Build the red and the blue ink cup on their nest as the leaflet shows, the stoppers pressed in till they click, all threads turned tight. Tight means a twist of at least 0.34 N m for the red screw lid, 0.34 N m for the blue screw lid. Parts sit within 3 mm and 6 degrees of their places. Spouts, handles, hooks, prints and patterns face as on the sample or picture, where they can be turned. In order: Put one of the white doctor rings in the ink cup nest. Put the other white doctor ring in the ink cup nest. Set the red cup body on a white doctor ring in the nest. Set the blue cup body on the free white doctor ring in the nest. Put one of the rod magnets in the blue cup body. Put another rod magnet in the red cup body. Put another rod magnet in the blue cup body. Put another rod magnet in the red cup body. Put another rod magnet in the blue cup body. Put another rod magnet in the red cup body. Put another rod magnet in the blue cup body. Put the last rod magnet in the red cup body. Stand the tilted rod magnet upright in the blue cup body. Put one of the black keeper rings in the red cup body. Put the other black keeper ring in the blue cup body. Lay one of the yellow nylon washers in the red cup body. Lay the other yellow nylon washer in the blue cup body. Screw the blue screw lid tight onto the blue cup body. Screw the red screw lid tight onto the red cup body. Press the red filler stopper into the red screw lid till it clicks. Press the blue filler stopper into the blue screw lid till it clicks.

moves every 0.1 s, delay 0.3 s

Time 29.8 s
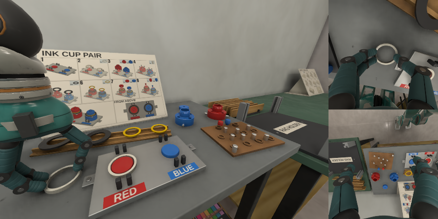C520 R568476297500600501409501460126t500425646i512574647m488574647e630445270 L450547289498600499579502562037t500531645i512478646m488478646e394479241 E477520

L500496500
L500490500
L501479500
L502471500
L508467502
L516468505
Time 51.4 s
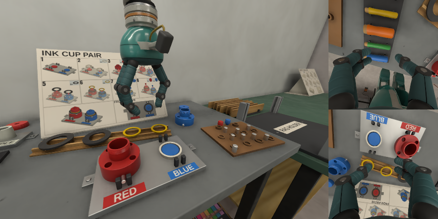C520 R492521314500600500425500434049t500466645i512532647m488533647e567450314 L415523268499600499575502566054t500536646i512465646m488465646e375462206 E477520

R531507544
R531507543e515503497
R530506542
R526507538
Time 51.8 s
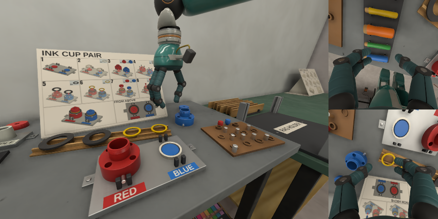C520 R506524334500600500425500434049t500466645i512532647m488533647e578453313 L415523268499600499575502566054t500536646i512465646m488465646e375462206 E477520

R522510530
R514509520
R507506511
hold
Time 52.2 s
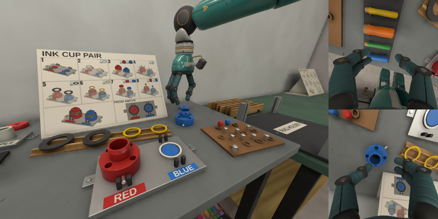C520 R517528351500600499425499434049t500466645i512532647m488533647e581456313 L415524268499600499575502566054t500536646i512465646m488465646e375462206 E477520

R500501500
hold
hold
R500505498
R501509497
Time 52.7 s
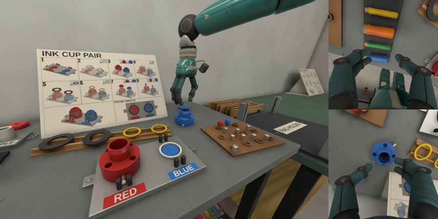C520 R519529353500600500425500434049t500466645i512532647m488533647e581457313 L415524268499600499575502566054t500536646i512465646m488465646e375462206 E477520

R502512497
R501513498
R501515499
R500516499
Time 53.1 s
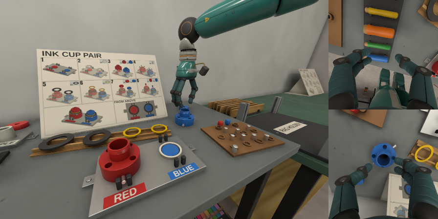C520 R519532352500600500425500434049t500466645i512532647m488533647e582458313 L415524268499600499575502566054t500536646i512465646m488465646e375462206 E477520

R500516500
R500515500
R500509500
hold
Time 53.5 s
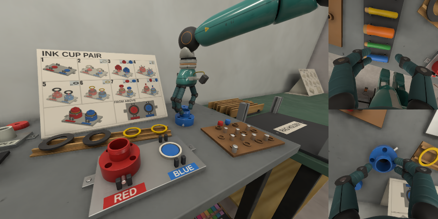C520 R519539352500600500425500434049t500466645i512532647m488533647e582461313 L415524268499600499575502566054t500536646i512465646m488465646e375462206 E477520

R500500501
hold
Rt500503501i500496500m500496500
Rt500504501i500495500m500495500
Rt500505500i500495500m500495500
Rt500505500i500495500m500495500
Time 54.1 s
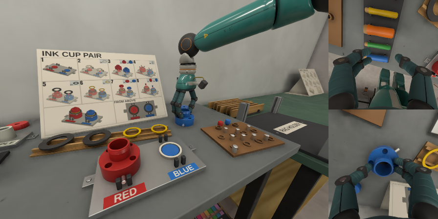C520 R519542352500600500425500434049t500466645i512532647m488533647e581463313 L415524268499600499575502566054t500536646i512465646m488465646e375462206 E477520

Rt500506500i500495500m500495500
Rt500505500i500495500m500495500
Rt500500499i500499500m500495500
Rt500507498i500495499m500495499
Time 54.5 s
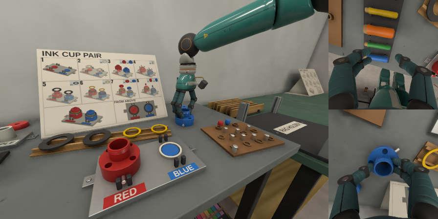C520 R519541352500600500425500434038t500472646i512527647m488527647e581463313 L415524268499600499575502566054t500536646i512465646m488465646e375462206 E477520

Rt500520493i500485495m500486495
Rt500531487i500476492m500478492
Rt500533484i500474490m500475490
hold
Rt500532485
hold
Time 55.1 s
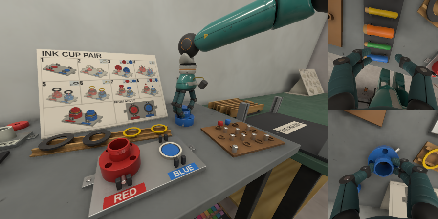C520 R519542352500600500425500434032t500475645i512525646m488524646e581463313 L415524268499600499575502566054t500536646i512465646m488465646e375462206 E477520

Ri500474490m500475490
R500499499
R500494499
R500487500
R499476499500499500500
R499467496500498500500
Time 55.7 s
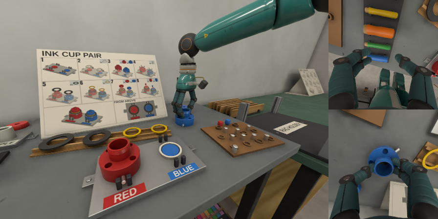C520 R519541352500600500425500434032t500475645i512525646m488524646e582462313 L415524268499600499575502566054t500536646i512465646m488465646e375462206 E477520

R496464489500496500500
R493468481500493500500
R488478470500488500500
R485488460499484499500
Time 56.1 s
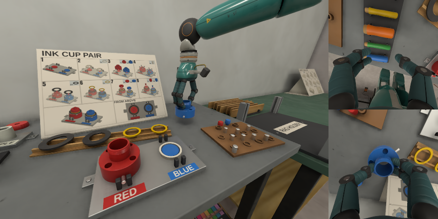C520 R519528350500600500427500432032t500475645i512525646m488524646e583456312 L415524268499600499575502566054t500536646i512465646m488465646e375462206 E477520

R483494454499481499500e499491498
R482498451499480500500e497492499
R481500449500479500500
R482503450499479500500
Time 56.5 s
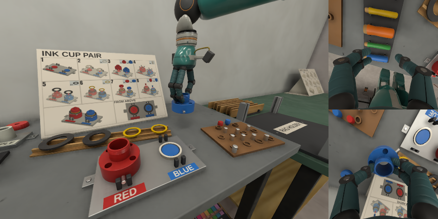C520 R513522334500600500445500417032t500475645i512525646m488524646e584452311 L415524268499600499575502566054t500536646i512465646m488465646e375462206 E477520

R483505457499482500500
R486511465499486500500
R491515476500490500500
R495517486500494500500
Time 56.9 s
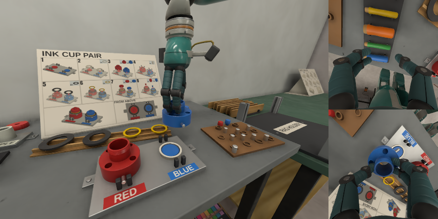C520 R506523312500600500472500404032t500475645i512525646m488524646e580451312 L415524268499600499575502566054t500536646i512465646m488465646e375462206 E477520

R498515493
R500510498
R500504500
hold
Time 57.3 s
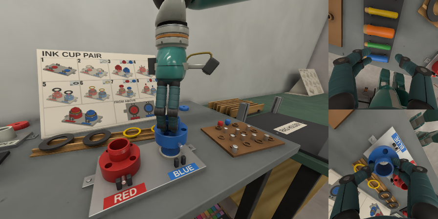C520 R503529305500600500482500402032t500475645i512525646m488524646e577454313 L415524268499600499575502566054t500536646i512465646m488465646e375462206 E477520

hold
R501505500500499500500
R501510500
R501510499
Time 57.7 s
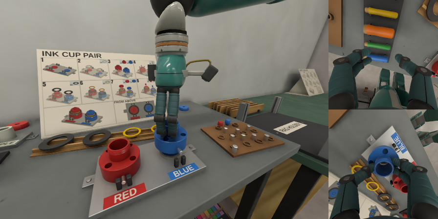C520 R503531305500600500482500402032t500475645i512525646m488524646e576455313 L415524268499600499575502566054t500536646i512465646m488465646e375462206 E477520

R500507500
R500506500
R500505500
R500503500
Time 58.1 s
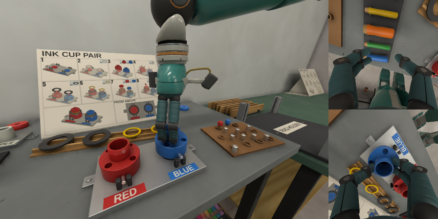C520 R503535305500600500483500402032t500475645i512525646m488524646e576458314 L415524268499600499575502566054t500536646i512465646m488465646e375462206 E477520

hold
hold
R500504500e498499501
R501508500e497501501
R501510500t500531487m500474490
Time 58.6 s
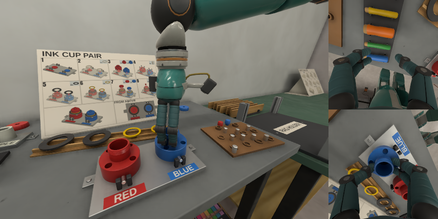C520 R503537305500600500483500402032t500475645i512525646m488524646e576459314 L415524268499600499575502566054t500536646i512465646m488465646e375463206 E477520

R501512500500500499500
Rt500532485i500475491m500476491
R502512501
hold
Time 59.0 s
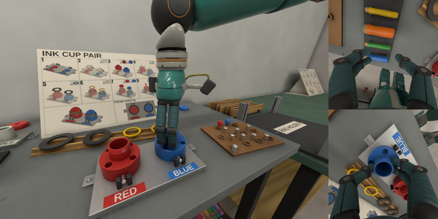C520 R503537305499600500483500401032t500475645i512524646m488523646e575458314 L416523268499600499575502566054t500536646i512465646m488465646e375462206 E477520

hold
R502513500
R502514500
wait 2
R501508500499499499500t500517494i500487497m500487497
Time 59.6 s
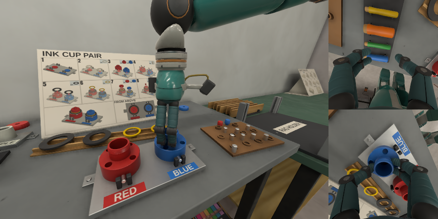C520 R503537305499600500483500401032t500475645i512524645m488524645e575458315 L415524268499600499575502566054t500536646i512465646m488465646e375462206 E477520

R501503500t500501500i500499500m500499500
R501502500499499500500t500498500i500501500m500501500
R500502500498499500500t500498500i500502500m500503500
R500501500498500500500t500497500i500503500m500503500
R500500500498501500500t500496500i500503500m500503500
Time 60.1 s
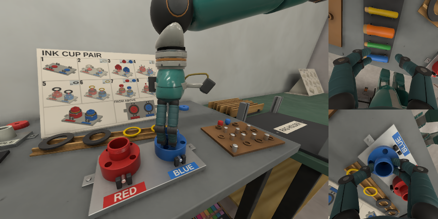C520 R503537305500600498484498401035t500473645i512526646m488525646e576458314 L415523268499600499575502566054t500536646i512465646m488465646e375462206 E477520

R500494500498501500500
R501486501498501501500
R504475502498501501500i500502500m500502500
R508469502498501500500t500499501m500502501
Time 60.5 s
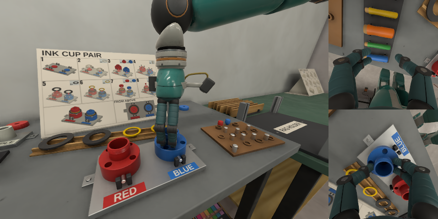C520 R503536305500600495483495402042t500470644i512529646m488528646e576458314 L415523268499600499575502566054t500536646i512465646m488465646e375462206 E477520

R506479502t500499501m500502501
R502494501t500499501m500502501
Rm500501500
Ri500501501
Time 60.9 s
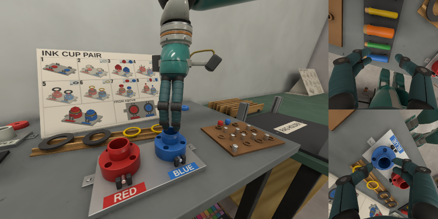C520 R505525306499600493482493402045t500468645i512531646m488530647e580453312 L415523268499600499575502566054t500536646i512465646m488465646e375462206 E477520

hold
hold
R517497506500503500500t500509500i500492500m500491500
R534495514500507500500t500512500i500488500m500488500
R545498518500508501500t500512500i500487500m500488500e543493482
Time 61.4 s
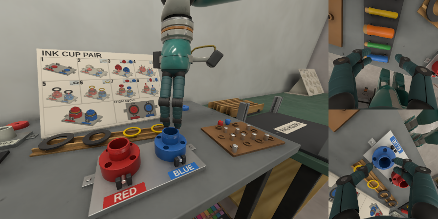C520 R505525306499600493482493402047t500468646i512532647m488531647e580453312 L415523268499600499575502566054t500536646i512465646m488465646e375462206 E477520

R549503519499509500500t500504499i500497499m500497499
R550505520499509500500t500514495i500489497m500490497
R550506521500509500500t500504499i500497499m500497499
R550504521500509500500t500514495i500488497m500489497
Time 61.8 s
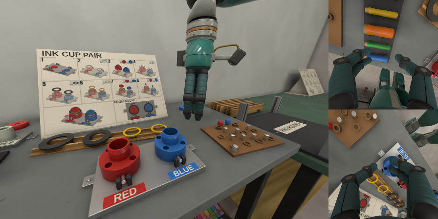C520 R523524313498600493471493405024t500479645i512520647m488520647e597451305 L416523268499600499575502566054t500536646i512465646m488465646e375462206 E477520

R550504520500509500500t500496503i500500502m500501502
R550505520500509500500t500504499i500496499m500497499
R550505520500508500500t500493503i500504502m500504502
R547507520500508499500
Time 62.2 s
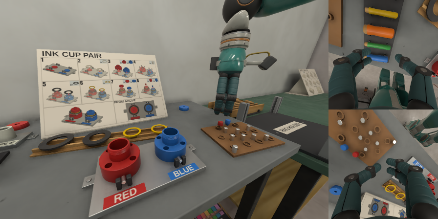C520 R545527323497600493458493409006t500490642i512512645m488513644e613451295 L416524268499600499575502566054t500536646i512465646m488465646e375462206 E477520

R542510518500508499500
R532516513500506500500
R520521508501503500500
R509520504
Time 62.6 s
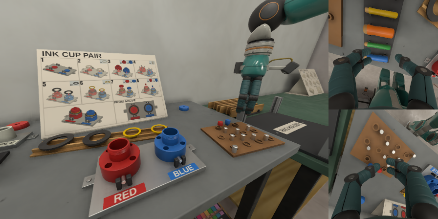C520 R565530332496600493447492415015t500483645i512515647m488516646e621451287 L415524268499600499575502566054t500536646i512465646m488465646e375462206 E477520

R502515501
R500508500
hold
hold
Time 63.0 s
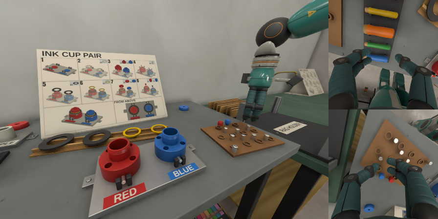C520 R570538334496600494445493417016t500483645i512516647m488516646e622453286 L415524268499600499575502566054t500536646i512465646m488465646e375462206 E477520

hold
R500502501
R501505502
R501507502
R501508502
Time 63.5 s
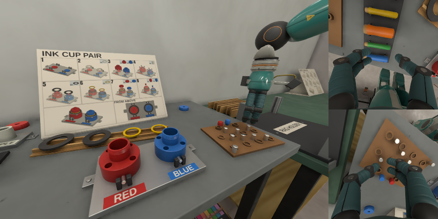C520 R570539334496600494445493417016t500483645i512516647m488516646e622453287 L415524268499600499575502566054t500536646i512465646m488465646e375462206 E477520

R501512501
R500515500e496501505
R500511500500501499500
hold
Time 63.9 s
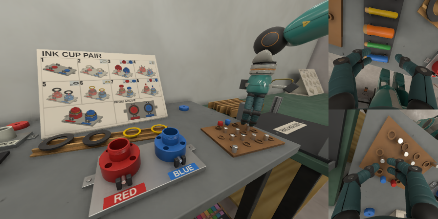C520 R571543335496600494445493417016t500483645i512516647m488516646e622455288 L415524268499600499575502566054t500536646i512465646m488465646e375462206 E477520

R500501500500500500500
hold
Rt500503500i500496500m500496500
Rt500504500i500495500
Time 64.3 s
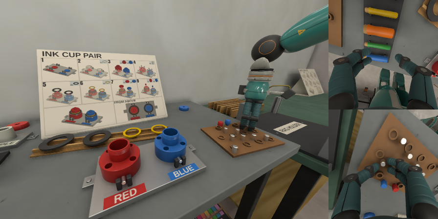C520 R571546335496600494445493417016t500483645i512516647m488516646e620455289 L416524268499600499575502566054t500536646i512465646m488465646e375463206 E477520

Rt500504500i500495500m500495500
Rt500504500i500495500m500495500
Rt500504500i500495500m500495500
Rt500499500i500499500m500495500
Rt500499500m500495500
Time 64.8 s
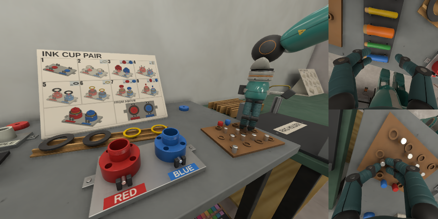C520 R571546335496600494445493417007t500487645i512511647m488512646e621455289 L415524268499600499575502566054t500536646i512465646m488465646e375463206 E477520

Rt500501500i500498499m500498500
Rt500505498i500495498m500499499
Rt500507498i500494498m500498499
Rm500498499
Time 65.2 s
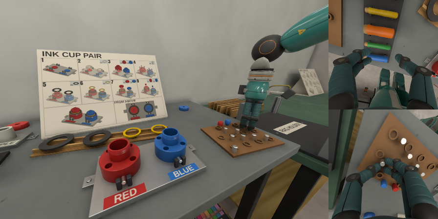C520 R571546335496600494445493417005t500486646i512511647m488506647e621455289 L415524268499600499575502566054t500536646i512465646m488465646e375463206 E477520

Ri500494498
hold
Ri500493497
hold
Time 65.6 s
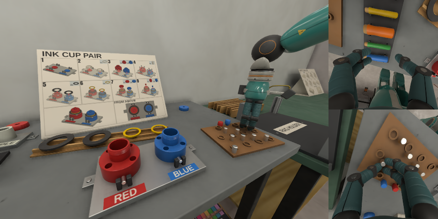C520 R571546335496600494445493417001t500489645i512511647m488505646e621455289 L415524268499600499575502566054t500536646i512465646m488465646e375463206 E477520

R500499500
R500495499
R500489499
R499481500
R496473499
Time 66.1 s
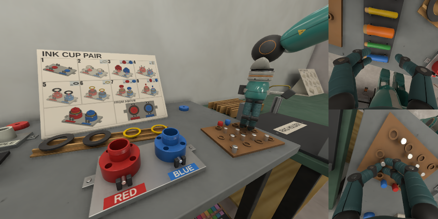C520 R571546335496600494445493417001t500489645i512510647m488505646e621455289 L415524268499600499575502566054t500536646i512465646m488465646e375463206 E477520

R489470496
R480471493
R470477490
R461483488499501500500
